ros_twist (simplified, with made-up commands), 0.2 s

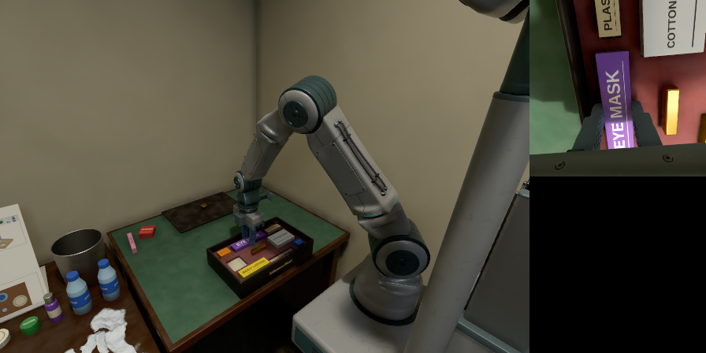R 487 107 55, 0 0 -100, -100 -1 0, 31. Base. Camera -130 566 638, 69 -59 -41, -64 -77 2

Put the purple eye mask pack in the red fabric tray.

twist: {linear: {x: 0.000, y: 0.000, z: 0.000}, angular: {x: 0.00, y: 0.00, z: 0.00}}
gripper: {position: 0.046}
cmd_vel: {linear: {x: 0.000, y: 0.000}, angular: {z: 0.00}}
